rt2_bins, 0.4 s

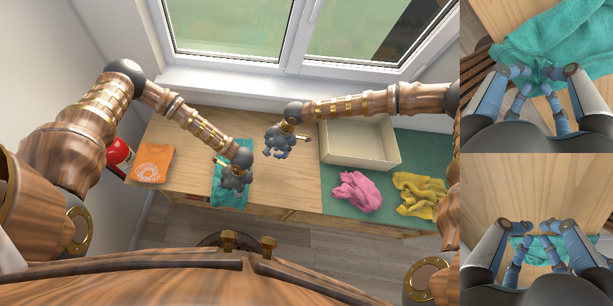R 592 -119 939, 0 9 -100, -71 71 7, 26, tips 0 -23 179, 22 0 179, 0 22 179, -23 0 179. L 415 39 886, 0 8 -100, 93 37 3, 37, tips 0 28 179, 28 0 179, 0 -28 179, -28 0 179. Base. Camera 103 8 1790, 46 7 -88, 15 -99 0

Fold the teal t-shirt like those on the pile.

0 128 128 128 128 128 128 221 128 128 128 128 128 128 128 128 128 128 128 128 128 129 149 116 127 163 208 128 128 128 128 128 128 128 128 128 128 128 128 128 128 128
